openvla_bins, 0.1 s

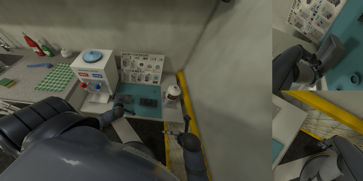R 222 278 592, -49 21 85, 85 34 40, 96, tips 15 -12 123, 21 106 124, 4 106 125, -13 107 122, -28 104 102. L -133 92 763, -32 27 91, -21 91 -35, 0, tips 15 -41 124, 23 -53 125, 7 -55 126, -10 -40 62, -21 -40 56. Base. Head 28 54. Camera 764, 0 -59 -81

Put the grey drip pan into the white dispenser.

128 128 128 128 128 128 255 128 128 128 128 128 128 128 128 128 128 128 128 128 128 128 111 130 125 130 128 128 0 128 128 128 128 128 128 128 128 128 128 128 127 128 128 128 128 128 128 128 128
